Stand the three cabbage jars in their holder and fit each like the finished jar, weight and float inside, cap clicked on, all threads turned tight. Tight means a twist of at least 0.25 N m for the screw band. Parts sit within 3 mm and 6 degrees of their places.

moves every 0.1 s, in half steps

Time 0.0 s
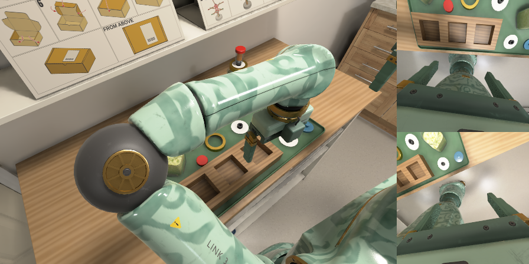C552 R611584350501600500589499545110e675562352 L537605317501600500589499546110e478548276

hold
hold
L501500503503500499500
L501500509507502498500
R501498498 L499498516510502497500e496498492
R501498498 L498498523514502496500e499496491
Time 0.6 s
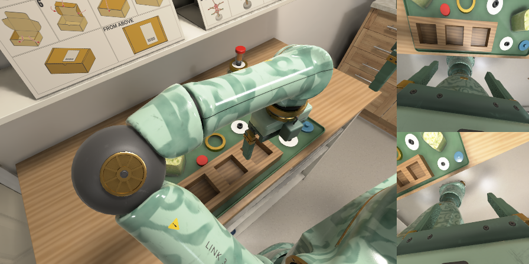C552 R611584350501600500589499545110e675562352 L537605319502600506589495545110e478548275

L498498529519504494500e494498487
L498496535523506493500e490500486
L498492544528508493500e490502486
L498488550532510494500e489502483
L498482554536514493500e488502481
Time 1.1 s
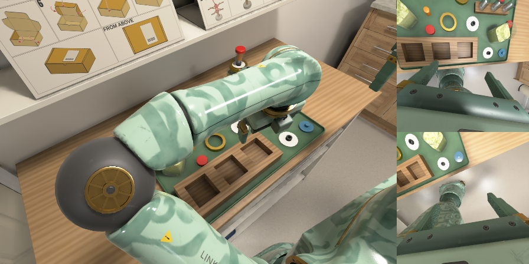C552 R611584350501600500589499545110e675562352 L537603331510595530592480535110e475548271

L499474559540518495500e486502478
L498466561546522497500e485502476
L500456561551526499500e484504473
L502446560557530501500e483504471
L504436554559536506500e483506471
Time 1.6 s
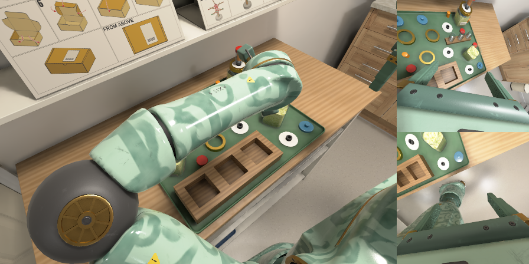C552 R611584350501600500589499545110e675562352 L537591348523572565595470499110e471549265

L509424548564540511500e483506471
L513418536566544517500e482508473
L519412524570548524500e482510473
L525408508576550532500e484510473
L530410493578552538500e483512475
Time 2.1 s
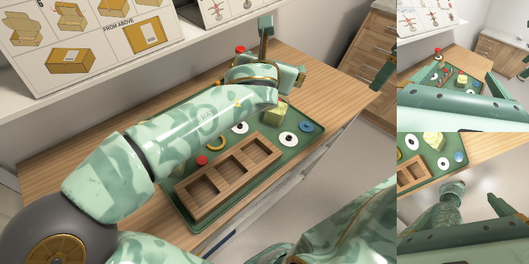C552 R611584350501600500589499545110e675562352 L542568354546530584586510449110e467551258

L533414478582554545500e486512478
L535428461582552552500
L537442447584552557500
L537458435587552562500
L532480424586552564500
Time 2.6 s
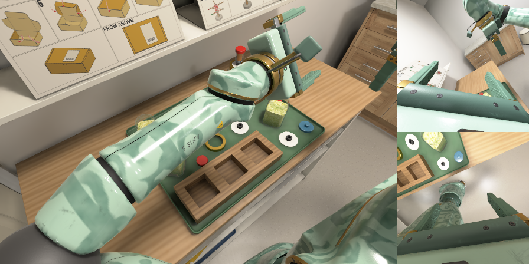C552 R611584350501600500589499545110e675562352 L551553341577502564532585458110e464553252

L526504420583550565500
L515526419581550566500
L505544419576550567500
L493562423572550567500
L479576431568550568500
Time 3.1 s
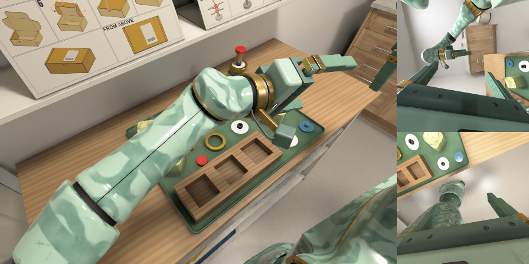C552 R611584350501600500589499545110e675562352 L553565320593523530468590529110e460558246

L464586439561550568500
L450588449554548565500
L437588457547548565500
L424586463539546564500
L416580469532544562500
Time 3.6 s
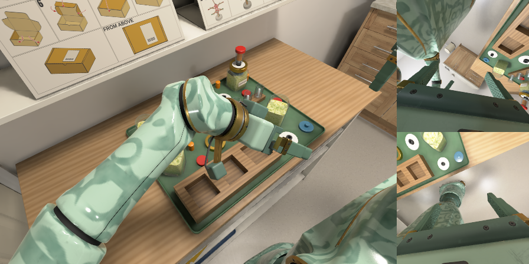C552 R611584350501600500589499545110e675562352 L538586308578561513453543577110e457562242

L410570473526540560500
L409562477521536556500
L407552481515532554500e495510490
L411542482508528549500e494512492
L412534484506526544500e497508490
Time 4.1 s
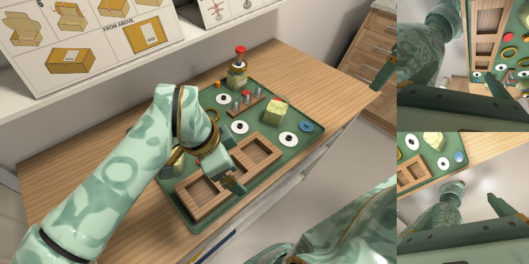C552 R611584350501600500589499545110e675562352 L511603302539592507472505596110e456566237

L419526485503522539500e499506491
L426518483500518536500e498506493
L434514483498514531500e498506493
L443510487497512527500e499504496
L451506489496510524500e498504499
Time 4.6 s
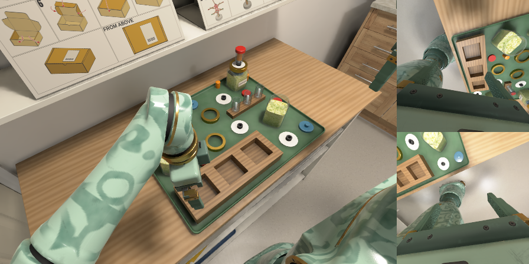C552 R611584350501600500589499545110e675562352 L493608298512599502486499599110e455568234

L457504489497506520500e499504497
L467502491499504516500e499502496
L474500491498504512500e499502496
L481500493497504509500e499502497
L489500496
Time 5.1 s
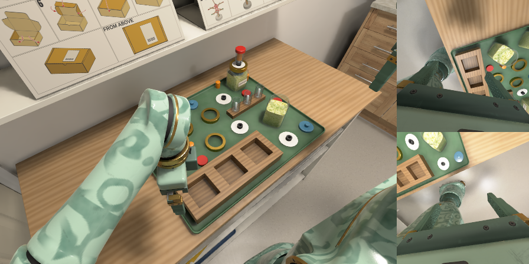C552 R611584350501600500589499545110e675562352 L485609296501600500490500599110e454569233

hold
hold
hold
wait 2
B503502504
B509504511
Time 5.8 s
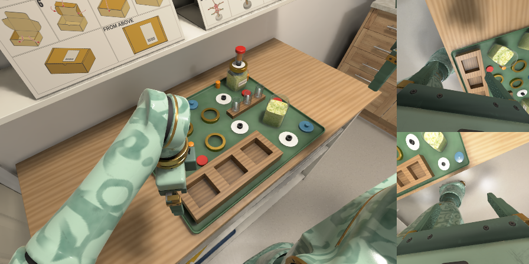C552 R610584350501600500589499546110e674562352 L484608296500600500489500599110e454569233

B514507518
L495502502500500500500 B519509523
L498500499 B522511527
B523512530
B523512530
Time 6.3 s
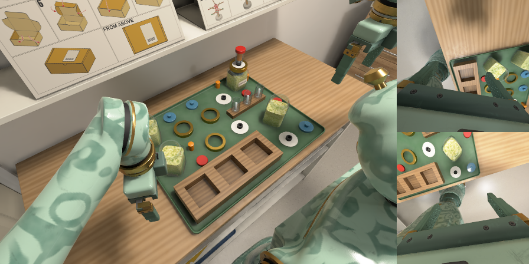C552 R591584358501600500585499553110e655562366 L471609293500600500481500598110e447569227

B522511527
B518510522
B513507516
B508504510
hold
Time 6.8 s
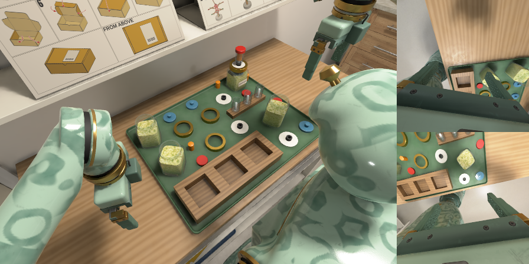C552 R574584364501600500580499560110e638562376 L460609289500600500473500596110e441569222

hold
hold
hold
hold
hold
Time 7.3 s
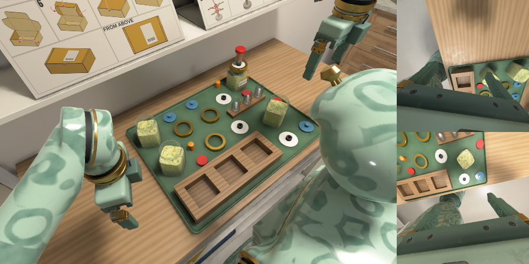C552 R575584364501600500580499559110e638562376 L460609289500600500473500596110e441569222

hold
L500512525499514504500
L499526557499526508476
L498528578499532510500
L499522589498534512500
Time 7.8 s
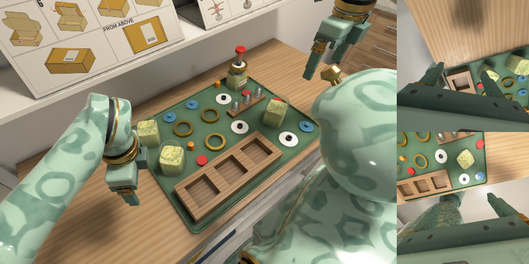C552 R575584364501600500580499559110e638562376 L460613299495600499489500599086e440566233

L497518594500534513500
L496518598502534511500
L491520599503532510500
L488520597503532510500
L484522596504532512500
